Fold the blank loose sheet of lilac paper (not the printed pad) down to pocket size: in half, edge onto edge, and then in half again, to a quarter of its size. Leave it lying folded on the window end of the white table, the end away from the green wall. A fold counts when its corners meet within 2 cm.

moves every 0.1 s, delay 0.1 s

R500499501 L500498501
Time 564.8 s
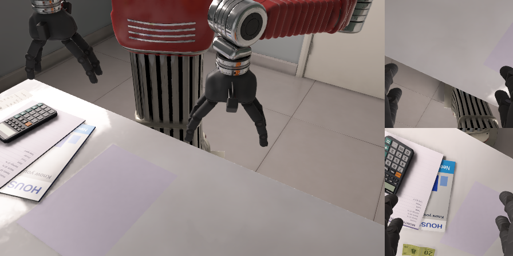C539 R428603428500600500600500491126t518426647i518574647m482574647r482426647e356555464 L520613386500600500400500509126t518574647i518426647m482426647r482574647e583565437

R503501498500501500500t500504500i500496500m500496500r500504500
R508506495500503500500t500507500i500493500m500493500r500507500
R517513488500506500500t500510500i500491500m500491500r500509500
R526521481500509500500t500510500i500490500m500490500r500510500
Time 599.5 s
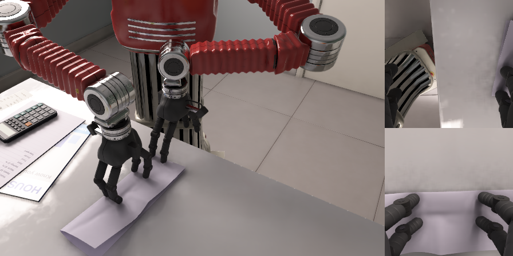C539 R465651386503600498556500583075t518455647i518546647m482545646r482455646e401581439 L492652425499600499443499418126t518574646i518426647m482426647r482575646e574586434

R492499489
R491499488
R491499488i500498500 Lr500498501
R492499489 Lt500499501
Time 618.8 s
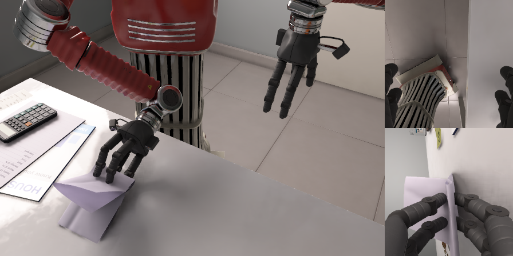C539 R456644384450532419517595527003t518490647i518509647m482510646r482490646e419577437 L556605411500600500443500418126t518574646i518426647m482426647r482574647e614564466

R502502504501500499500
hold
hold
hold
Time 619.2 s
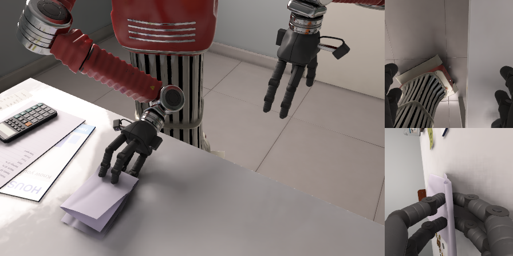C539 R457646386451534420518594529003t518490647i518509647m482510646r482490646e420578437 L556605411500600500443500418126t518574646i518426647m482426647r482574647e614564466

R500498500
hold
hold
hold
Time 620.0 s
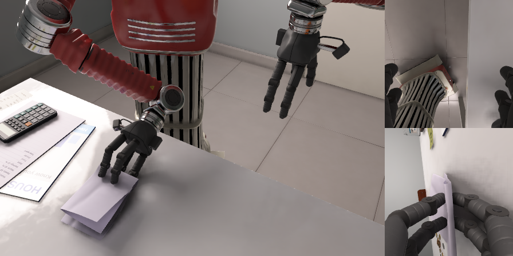C539 R457646386451534420518594529003t518490647i518509647m482510646r482490646e420578437 L556605411500600500443500418126t518574646i518426647m482426647r482574647e614564466

R501499503506500496500t500496500i500505500m500504500r500496500
R502498504509500494500t500492500i500508500m500507500r500493500
R503499506512500493500t500490500i500510500m500510500r500490500
R503499506513500492500t500489500i500511500m500511500r500489500
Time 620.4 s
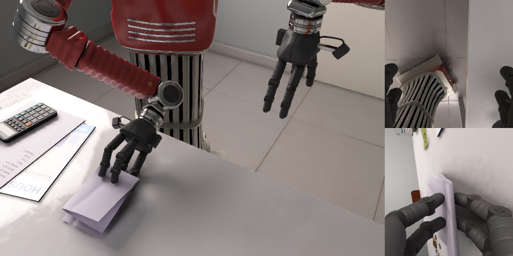C539 R458646387453543423523590536011t518486647i518513647m482513646r482487646e417577437 L556605411500600500443500418126t518574646i518426647m482426647r482574647e614564466

R503499505514500492500t500489500i500512500m500512500r500488500
R503497505516500490500t500489500i500514500m500513500r500488500
R503497507519500488500t500490500i500517500m500517500r500488500
R503497506520500487500t500491500i500519499m500518500r500489500
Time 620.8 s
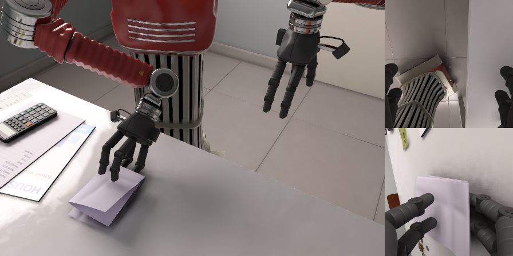C539 R459647389459563434533578554037t518472647i518525646m482525646r482473646e410574437 L556605411500600500443500418126t518574646i518426647m482426647r482574647e614564466

R503497505521500487500i500512499m500509500r500493500
R503500505524500485500i500510500
R502503505526500484500
R501504503525500484500t500499500i500504501m500499501
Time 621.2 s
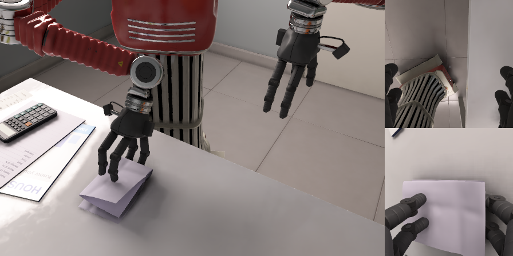C539 R461647392474587458546550574060t518463647i518540646m482539646r482463646e401573439 L556605411500600500443500418126t518574646i518426647m482426647r482574647e614564466

R501504502523500486500i500501501
R501502502520500488500i500498500m500498500e495507502
R501497502517500489500i500495500
R501483502511500493500i500495500
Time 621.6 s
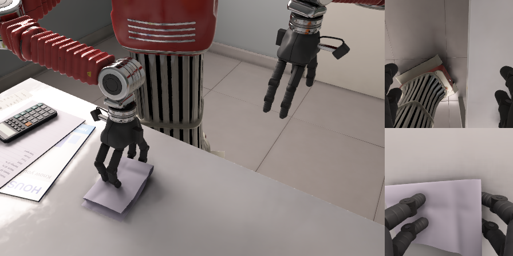C539 R462650394493599490552512584064t518463647i518543647m482538647r482463646e396577440 L556605411500600500443500418126t518574646i518426647m482426647r482574647e614564466

R501469503
R501459502496500502500
R500459501490500506500
R499464499485500509500
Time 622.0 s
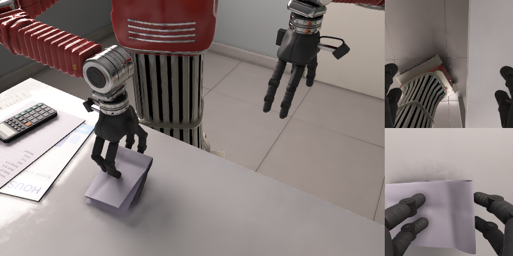C539 R463639395499600498553503585059t518463647i518538647m482537646r482463646e395573440 L556605411500600500443500418126t518574646i518426647m482426647r482574647e614564466

R498471498484500510500e504473499 L500499501
R499483499489500507500
R500493500495500503500
R500499500
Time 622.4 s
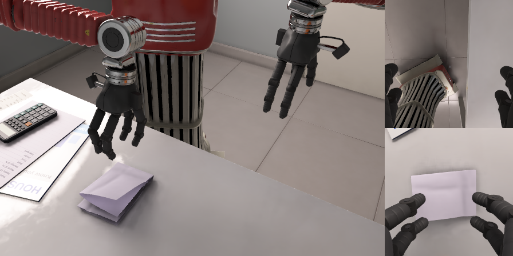C539 R462627393487597478551525582059t518463647i518538647m482537646r482463646e395563440 L556605411500600500443500418126t518574646i518426647m482426647r482574647e614564466

hold
R500498501
hold
hold
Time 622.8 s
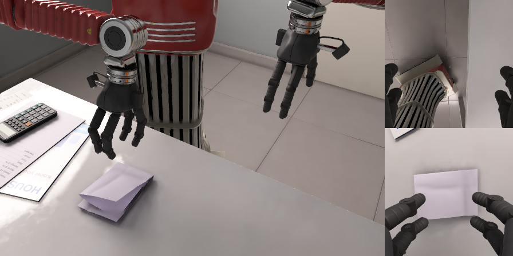C539 R462627393487597478551526582059t518463647i518538647m482537646r482463646e395563440 L556605411500600500443500418126t518574646i518426647m482426647r482574647e614564466

R497502494502499499500t500502500i500498500m500498500r500502500
R494505487504498498500t500505500i500495500m500495500r500505500
R491509478506497497500t500509500i500492500m500492500r500508500
R489511472508497496500t500505500i500490500m500494500r500505500
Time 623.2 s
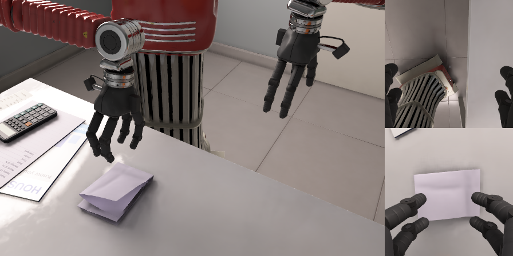C539 R461629391488597480550523583055t518465647i518536647m482536646r482465646e395564440 L556605411500600500443500418126t518574646i518426647m482426647r482574647e614564466

R488513469509497495500t500505500i500495500m500495500r500505500
R488512469508497495500t500504500i500495500m500495500r500505500
R488512471508496495500t500505499i500494499m500494499r500506499
R489510474507497496500t500514496i500481495m500482495r500519495
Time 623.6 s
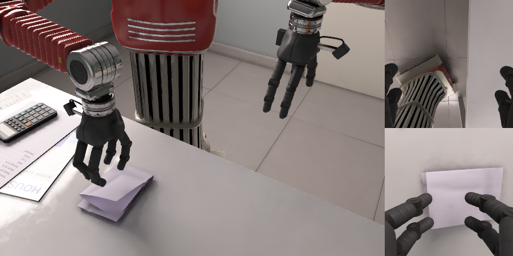C539 R456635378495600492547509588040t518472647i518528647m482529646r482471647e399570439 L556605411500600500443500418126t518574646i518426647m482426647r482574647e614564466

R493506483504498498500t500501500i500499500m500499500r500501500
R496502491502499499500t500496501i500505501
hold
R500499500i500504501
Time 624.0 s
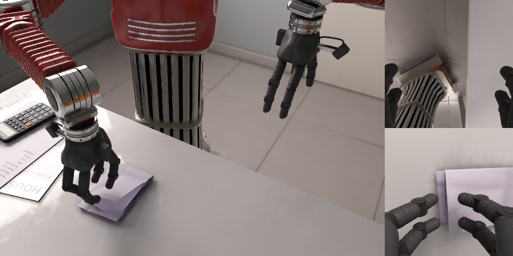C539 R453638370500600500545500590029t518477646i518522646m482522646r482478646e406573438 L556605411500600500443500418126t518574646i518426647m482426647r482574647e614564466

R500499501499500500500
hold
hold
R490503515502500504500
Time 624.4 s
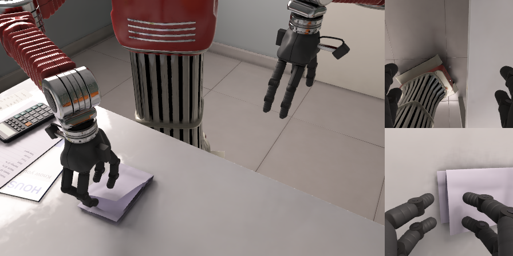C539 R453638370500600500544500590036t518474646i518526647m482525646r482475646e406573438 L556605411500600500443500418126t518574646i518426647m482426647r482574647e614564466

R479509529504500508500e476499504
R476517532504500509500
R481521526504500507500
R490524515503500504500
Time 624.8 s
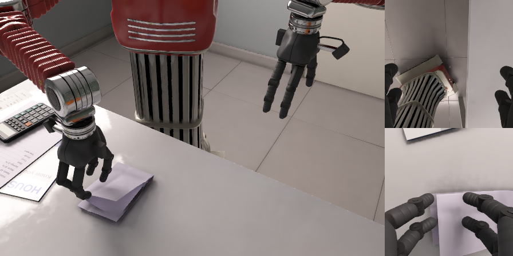C539 R446642379491600504544501590036t518474646i518526647m482525646r482475646e399573439 L556605411500600500443500418126t518574646i518426647m482426647r482574647e614564466

R496520506501500502500
R500504501
R501487501
R503478505
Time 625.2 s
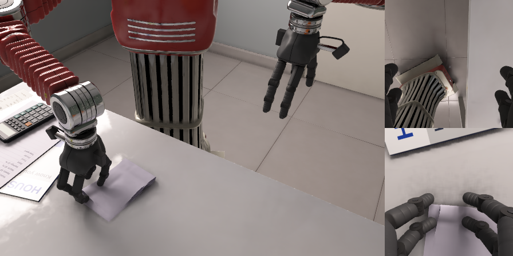C539 R443650383487599506544500590036t518474646i518526647m482525646r482475646e397577440 L556605411500600500443500418126t518574646i518426647m482426647r482574647e614564466

R504481510
R504501509
R502521504
R501522502e503510500
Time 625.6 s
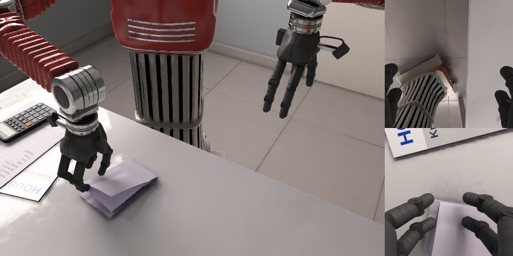C539 R445645385487599506544501590036t518474646i518526647m482525646r482475646e395575440 L556605411500600500443500418126t518574646i518426647m482426647r482574647e614564466

R500507501e501501500
R500484501e498490500
R500472502
R503482506
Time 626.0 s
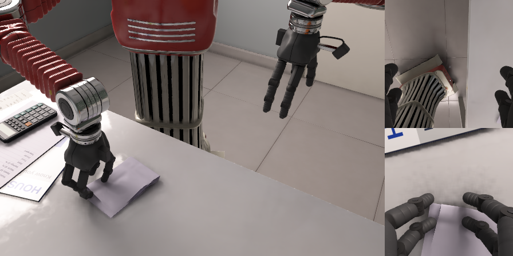C539 R445649386487599506544500590036t518474646i518526647m482525646r482475646e396576440 L556605411500600500443500418126t518574646i518426647m482426647r482574647e614564466

R506503511
R504517509
R501518504
R500504501
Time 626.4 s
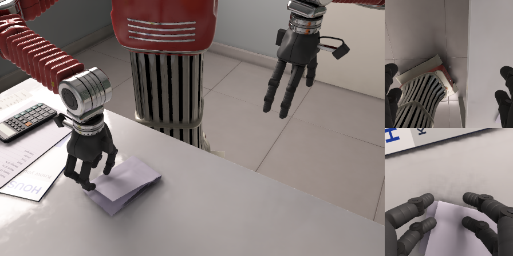C539 R446648388487599506544500590036t518474646i518526647m482525646r482475646e395576440 L556605411500600500443500418126t518574646i518426647m482426647r482574647e614564466

R501488501
R503478505
R504481510
R503501509
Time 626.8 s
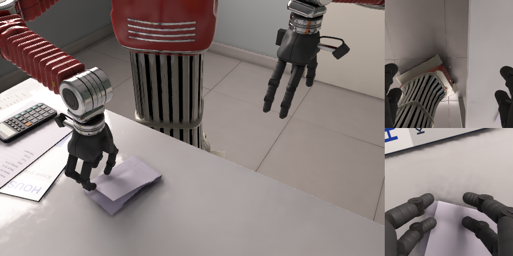C539 R447646389487599506544500590036t518474646i518526647m482525646r482475646e394575440 L556605411500600500443500418126t518574646i518426647m482426647r482574647e614564466

R502521505
R501522502
R500507501
R500484500e499489499
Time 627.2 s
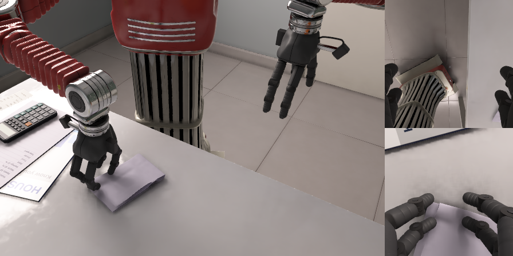C539 R448651391487599506544500590036t518474646i518526647m482525646r482475646e394578441 L556605411500600500443500418126t518574646i518426647m482426647r482574647e614564466

R501469497499500499500
R503469480498500496500
R505479464497500492500
R505487459496500491500
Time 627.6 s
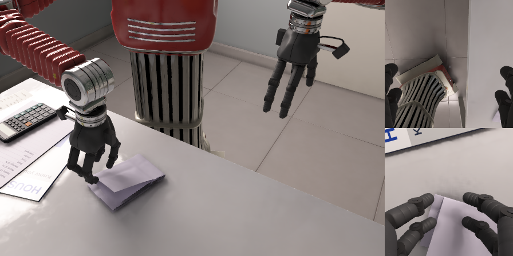C539 R448642388490599505544501590036t518474646i518526647m482525646r482475646e394573440 L556605411500600500443500418126t518574646i518426647m482426647r482574647e614564466

R505491468496500493500
R503494483497500496500
R501496494
hold
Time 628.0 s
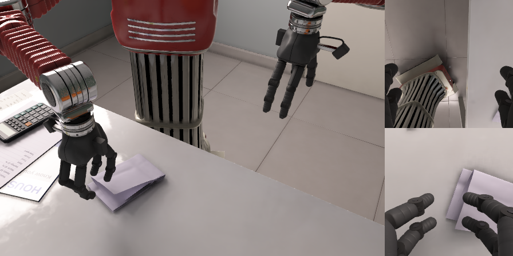C539 R451638375500600501544500590036t518474646i518526647m482525646r482475646e400573439 L556605411500600500443500418126t518574646i518426647m482426647r482574647e614564466

hold
hold
R503502506500506500500 L484504501500501500500
R506505512500512500500 L468510500500503500500
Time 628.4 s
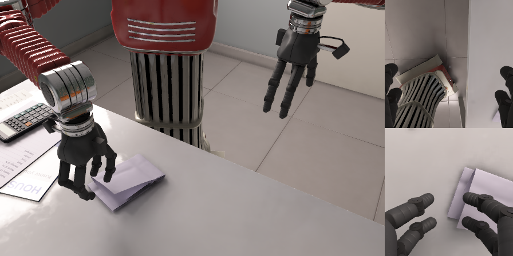C539 R451638374500600500545500589036t518474646i518526647m482525646r482475646e400573439 L556605411500600500443500418126t518574646i518426647m482426647r482574647e614564466

R508507516500517500500e493501502 L455515499500504500500
R508507518500519500500 L450517499500505500500
R508508516500517500500 L448518500500505500500e471504468
R506511512500512500500 L449517500500505500500
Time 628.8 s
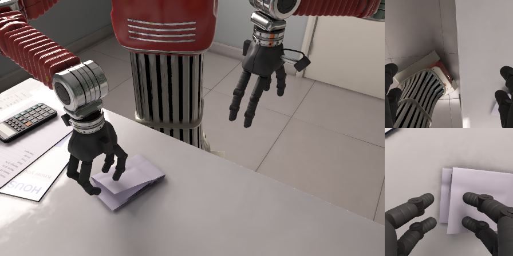C539 R454642381500600500565500576036t518474646i518526647m482525646r482475646e397574439 L537612410501600500438501422126t518574646i518426647m482426647r482574647e606566455

R503514505500507500500 L449517499500505501500
R501516501 L448518499500505501500
R499514499 L449518499499505500500
R500509499 L451516500499505500500
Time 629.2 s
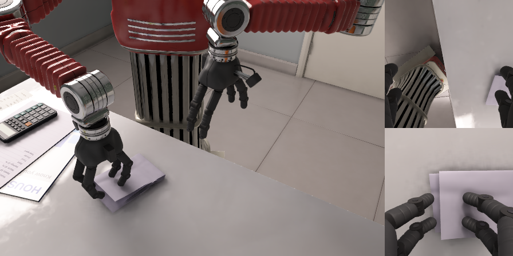C539 R455648382500600500572500570036t518474646i518526647m482525646r482475646e397577440 L515620410500600501433501426126t518574646i518426647m482426647r482574647e592569442

R500506500 L459513501500504501500
R500506500 L468510500500503501500
R500504500 L484505500
R501502501 L494501501
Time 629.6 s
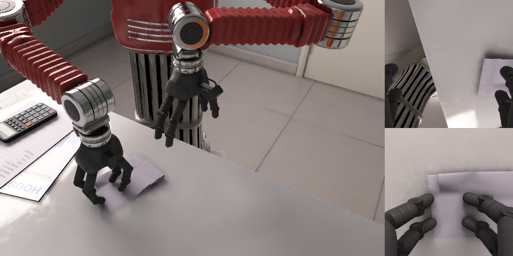C539 R455651382500600500572500570036t518474646i518526646m482525646r482475646e398580440 L499626409500600501429501430126t518574646i518426647m482426647r482574647e578572434

R500501501
hold
Rm500501501
Ri500501501m500502501
Ri500491500m500491500
Ri500489500m500490500
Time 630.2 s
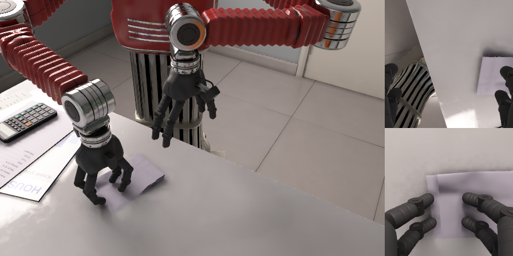C539 R455651382500600500571500570035t518474646i518525646m482525646r482475646e398580440 L499626410500600500429500430126t518574646i518426647m482426647r482574647e577573434

hold
hold
hold
hold
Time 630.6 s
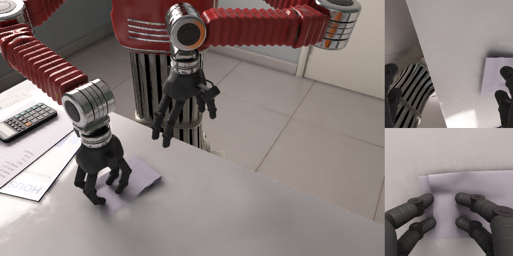C539 R455652382500600500571500570025t518474646i518515646m482516646r482474646e398580440 L499626410500600500429500430126t518574646i518426647m482426647r482574647e577573434

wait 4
L489511501500499500500
L477524501500498500500e481511493
L469535501500497500500e472515491
L468537501499497500500
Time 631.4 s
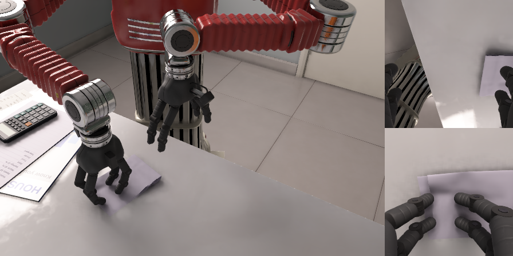C539 R455652382500600500572500570025t518474646i518515646m482515646r482474646e398580440 L494631410500600500430500429126t518574646i518426647m482426647r482574647e573575432

L476534502
L487527502500499500500
R500498501 L496523501
R500493501 L499519501
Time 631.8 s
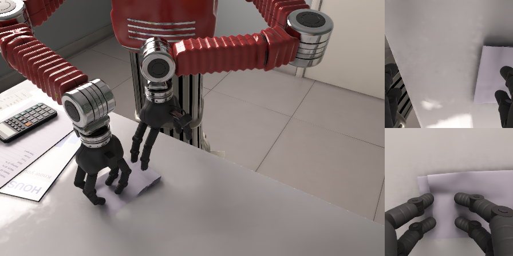C539 R455652382500600500572500570025t518474646i518515646m482515646r482474646e398580440 L484645410500600500432500427126t518574646i518426647m482426647r482574647e564582430

R499482501 L500513501
R498473503 L500506501
R492477512503499503500
R485488523506498506500e489490502
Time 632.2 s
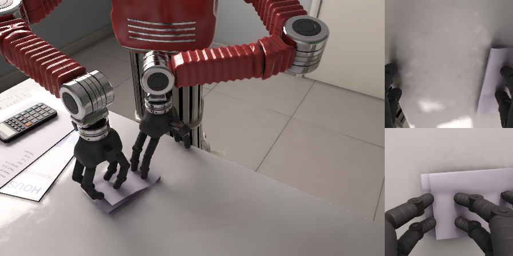C539 R455646382500600500571500570025t518474646i518514646m482515646r482474646e397577440 L484651410500600500432500427126t518574646i518426647m482426647r482574647e563585430

R481499528507497507500e485494504
R482504527506497506500
R488504517504498504500
hold
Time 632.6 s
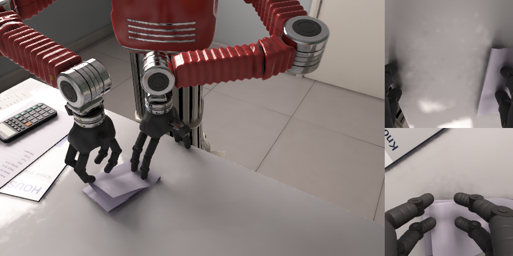C539 R447644393491599508569501573025t518474646i518514646m482515646r482474646e391574441 L484652410500600500432500427126t518574646i518426647m482426647r482574646e563585430

Lt500499501
hold
R500503501 Lr500499500
R500509502
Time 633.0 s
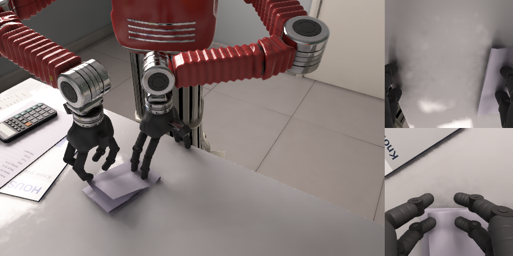C539 R446645394490599509568500573025t518474646i518514646m482515646r482474646e391575441 L484651410500600500432500427126t518574647i518426647m482426647r482574646e563585430

R500513502 L500500500
R500514501
R500510501 L500500500
hold
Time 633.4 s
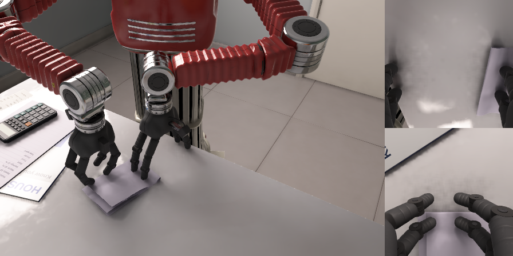C539 R446650394490599509568500573025t518474646i518514646m482515646r482474646e391577442 L484652410500600500432500427126t518574647i518426647m482426647r482574646e563585430

hold
Lt500500499r500501500
hold
hold
R500491501t500503500i500509500m500510500r500503500
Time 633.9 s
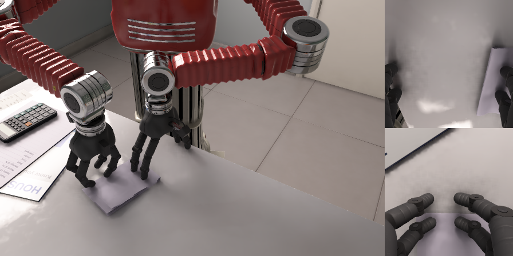C539 R446651394490599509568500573025t518474646i518514646m482515646r482474646e391578442 L484652410500600500432500427126t518574646i518426647m482426647r482574646e563585430

R501484502m500512500 Lr500500501
R510486511m500509500 Lt500499501
R518496520m500502500
R515508517
